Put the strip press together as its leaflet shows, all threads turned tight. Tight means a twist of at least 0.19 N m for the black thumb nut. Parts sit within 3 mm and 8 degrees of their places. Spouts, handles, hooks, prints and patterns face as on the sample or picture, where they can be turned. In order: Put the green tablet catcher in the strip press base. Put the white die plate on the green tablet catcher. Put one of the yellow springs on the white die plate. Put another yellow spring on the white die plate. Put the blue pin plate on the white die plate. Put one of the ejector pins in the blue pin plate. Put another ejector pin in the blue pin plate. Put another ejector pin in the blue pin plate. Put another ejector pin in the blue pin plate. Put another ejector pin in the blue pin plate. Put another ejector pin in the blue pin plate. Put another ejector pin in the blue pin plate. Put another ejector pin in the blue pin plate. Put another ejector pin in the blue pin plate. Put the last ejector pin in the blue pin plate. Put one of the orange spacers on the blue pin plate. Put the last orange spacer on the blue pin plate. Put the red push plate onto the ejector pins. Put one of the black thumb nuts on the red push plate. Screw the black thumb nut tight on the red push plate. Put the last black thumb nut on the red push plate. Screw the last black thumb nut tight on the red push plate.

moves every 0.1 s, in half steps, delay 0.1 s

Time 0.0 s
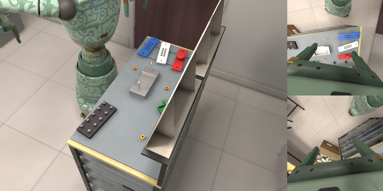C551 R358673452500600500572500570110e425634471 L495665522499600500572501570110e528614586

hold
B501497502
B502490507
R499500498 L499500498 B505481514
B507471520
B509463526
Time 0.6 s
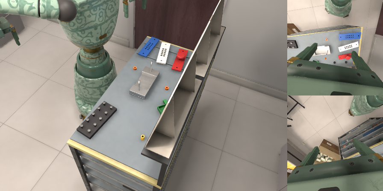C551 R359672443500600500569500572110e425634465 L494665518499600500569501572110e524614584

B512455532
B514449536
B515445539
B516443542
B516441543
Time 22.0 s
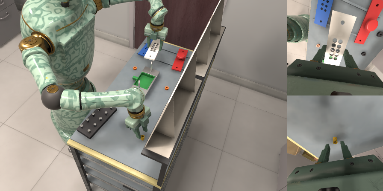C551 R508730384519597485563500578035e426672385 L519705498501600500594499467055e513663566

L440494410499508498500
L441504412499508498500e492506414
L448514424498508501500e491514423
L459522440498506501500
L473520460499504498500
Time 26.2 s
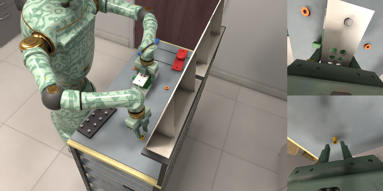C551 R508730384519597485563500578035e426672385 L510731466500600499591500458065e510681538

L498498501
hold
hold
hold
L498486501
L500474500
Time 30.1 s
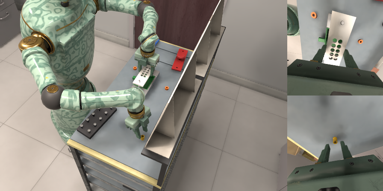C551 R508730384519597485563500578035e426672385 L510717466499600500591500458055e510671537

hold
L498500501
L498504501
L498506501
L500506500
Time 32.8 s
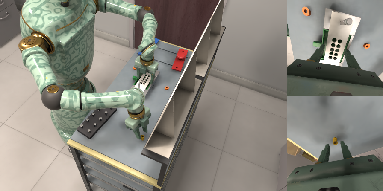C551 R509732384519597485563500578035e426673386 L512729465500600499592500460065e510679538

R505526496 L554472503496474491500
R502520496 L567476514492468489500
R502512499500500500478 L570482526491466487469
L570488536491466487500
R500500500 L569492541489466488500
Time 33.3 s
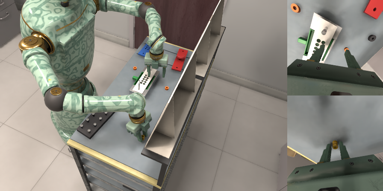C551 R510737383519597485563500578016e427675386 L529723470511599494599488488036e512676544

L566498544489466488500
L564500548489466488500
R498500501500500500496 L562502549489466491500
L562502551486466491500
L560504553486466491500
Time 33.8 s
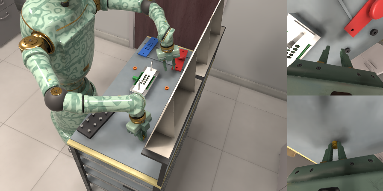C551 R510737383519597485563500578016e427675386 L547723483523597488596480522034e514677558

L559506554486466491500
L557506555484466492500
L557506555484468492500
L557508555483468490500
L555508556481468491500
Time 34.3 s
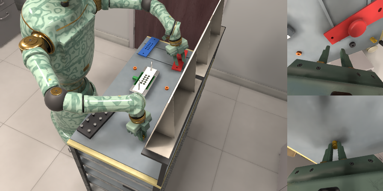C551 R510737383519597485563500578016e427675386 L563725497535592483582479554034e514681572

L553508556481468494500
L555508556480468492500
L555508556480468492500
L554506555478470494500
L554506555478470494500
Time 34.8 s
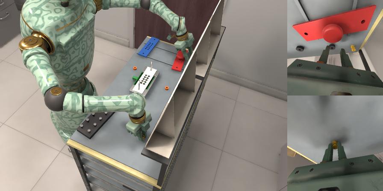C551 R510737383519597485563500578016e427675386 L578727512545586478561488578034e511685583

L554506555478472494500
L548504546479476495500
L541502537483480497500
R500500500 L529500526489486498500
L516500515493490497500
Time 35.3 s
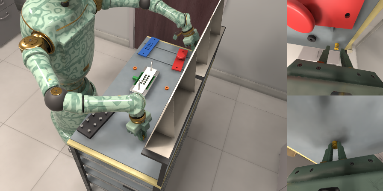C551 R510737383519597485563500578016e427675386 L591729524553581474543501590034e509687588

L507500507
hold
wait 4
L499498498
hold
hold
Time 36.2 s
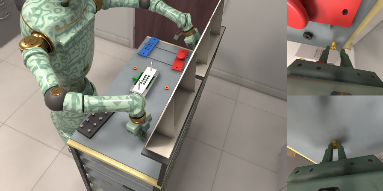C551 R510737383519597485563500578016e427675386 L592729524554580474541501591034e509688588

hold
R499490508
R498480521
R495466548
R494458574
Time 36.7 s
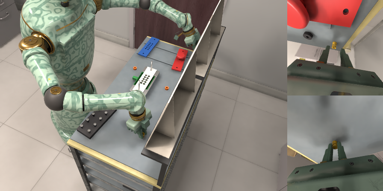C551 R509734388519597485563500578016e427673386 L592729524554580474541501591034e509688588

R493452589
R493452596
R493450599
R493450599
R493450599
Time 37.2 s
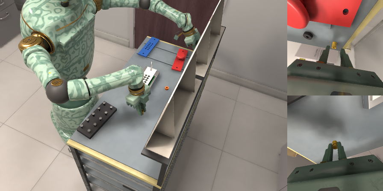C551 R508721413519597484563500578016e432665390 L592729524554580474541501591034e509688588

R495452600
R495456600
R494458598
R492468587
R493476572e527490530
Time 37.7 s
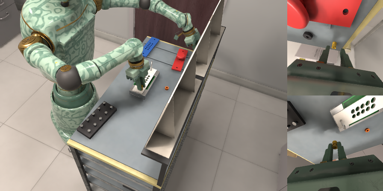C551 R506710439519597484563500578016e441657400 L592729524554580474541501591034e509688588

R496486550
R498494531
R499498516
hold
hold
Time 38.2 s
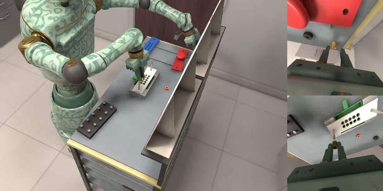C551 R505708447519597485563500578016e444656403 L592729524554580474541501591034e509688588

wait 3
R495500504
R492500506
R490502507
R492502506
R494506505
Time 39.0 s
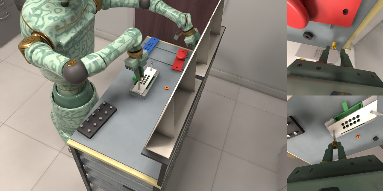C551 R504708448519597485563500578016e444657403 L592729524554580474541501591034e509688588

R497508502
R498508501
R498508501
R498508501
R500506500
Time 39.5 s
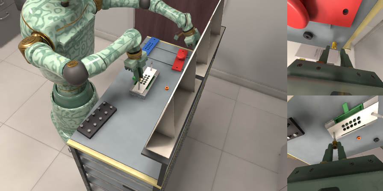C551 R504711449519597485563500578016e444658403 L592729524554580474541501591034e509688588

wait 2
R498498501
hold
R498506501
R498522501
R499536498
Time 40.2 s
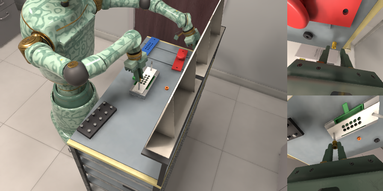C551 R504712449519597485563500578016e445659403 L592729524554580474541501591034e509688588

R499544498
R498546501
R498544501
R498534501
R498522501
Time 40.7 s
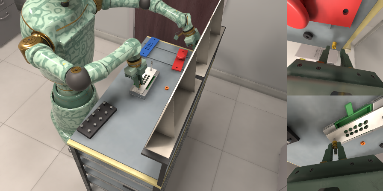C551 R504724449519597485563500578016e445666402 L592729524554580474541501591034e509688588

R498512501
hold
R497500500500500500511
hold
hold
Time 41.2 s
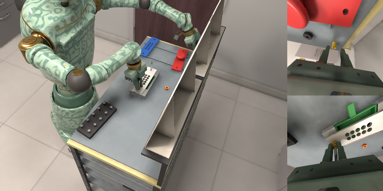C551 R504727449519597485563500578027e445667402 L592729524554580474541501591034e509688588

hold
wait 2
R497484502 L507504493
R492472506 L515510487
R477474509501500502500e493492493 L518516484
R455484510 L516518488
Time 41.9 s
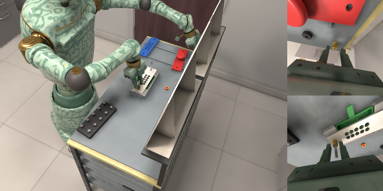C551 R501723450519597485563500578027e445665402 L595731522554580474541502591034e510689583

R429488507504502505500 L514518492
R407486501505502506500 L511514495
R399484484506502508500 L506510495
R403484464506500508500 L505506496499500498478
R411482446506502508500
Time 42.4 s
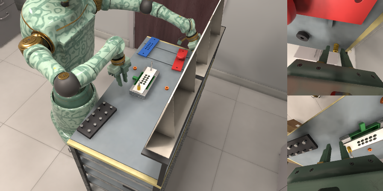C551 R479719447514598489564500577027e432664391 L598735520554580474541502591032e511690579

R421482431506502508500 L500500500
R436484418507502510500
R452484409507502510500
R468486402506502508500 L498500501500500500496
R485488400506502508500
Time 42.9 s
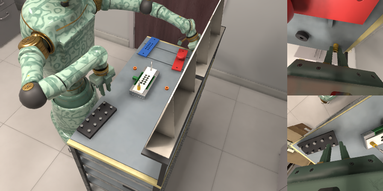C551 R463715424507600495565499576027e406663378 L598735520555580474541502591015e511690579

R501488398506502508500
R513490402503500508500
R523494416502500506500
R526498434504502505500
R522498455
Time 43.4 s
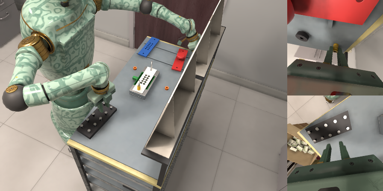C551 R467713401501600500566499575027e398663377 L598735520554580474541502591015e511690579

R514498472
R509498486498500501500
hold
hold
hold
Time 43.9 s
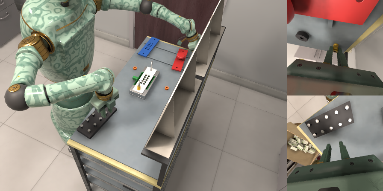C551 R469713398500600500566500575027e400663377 L598735520554580474541502591015e511690579

L493488497
L482474496
L458458486
L435448475
L422448467
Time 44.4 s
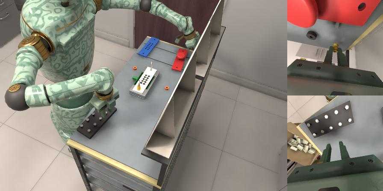C551 R470713398500600500566500575027e400663377 L589727517555579474541502591015e510688585

L416452462
L412454457
L411456456
L410460454500500500500
L409462452e507474485
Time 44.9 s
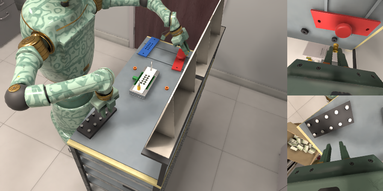C551 R469713397500600500566500575027e400663377 L566716506555579474541502591015e510683587

L409466450e510470476
L408468451
L408472451
L406474449
L405478448500500500500
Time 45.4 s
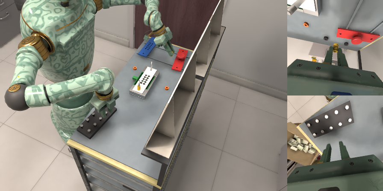C551 R470713398500600500566500575027e400663377 L541708493555580474541502591015e513676579

L409484450
L420490457
L434496466
L455502478
L472504486
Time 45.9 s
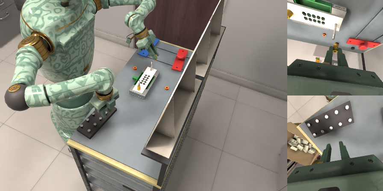C551 R469713397500600500566500575027e400663377 L522707483555580474541502591015e514669566

L486502495
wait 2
L500498500
hold
L497502500
L496504501498500501500
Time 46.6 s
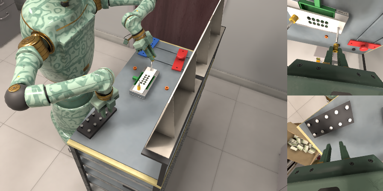C551 R469713397500600500566500575027e400663377 L520707482554580474541502591015e514669565

L497504502
L497506502
L498508501
L498506501
L498506501
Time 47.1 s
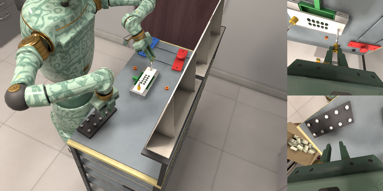C551 R469713397500600500566500575027e400663377 L520709483554580473541503591015e514670565

L498506501
hold
hold
hold
L498514501
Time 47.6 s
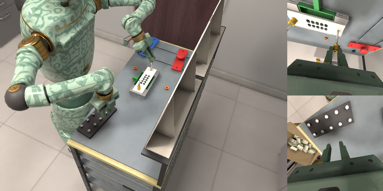C551 R469713397500600500566500575027e400663377 L520710483554580473541503591015e514671565

L500532500
L500544500
L498546501
L498544501
L498540501
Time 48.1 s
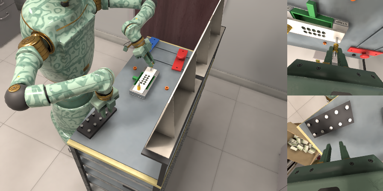C551 R469713397500600500566500575027e400663377 L520721483554580473541503591015e514678565

L498530501
L498518501
hold
L500502500500500500511
hold
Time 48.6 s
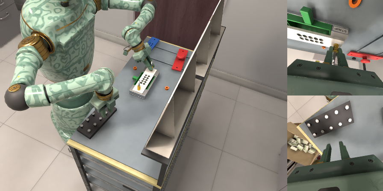C551 R469713397500600500566500575027e400663377 L520725483554580473541503591026e514682565

hold
hold
L498498501
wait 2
L489484505
L480470510501502502500
L479468512506508501500
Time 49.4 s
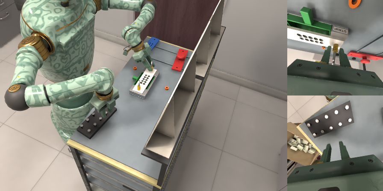C551 R470713397500600500566500575027e400663377 L518724483553580473541503591026e514679566

L481472514513514501500
L481472521518520502500
L481474531521526505500
L484480539522528506500
L487488544522530506540
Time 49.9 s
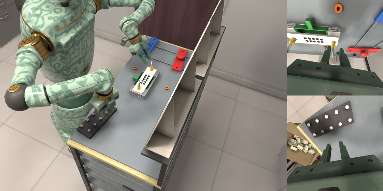C551 R469713397500600500566500575027e400663377 L513716489547585476557492582026e514672571

L491494546522530506540
L495496548521530505534
L498500548519530506500
L498504548519530506500
L501506549519530506500
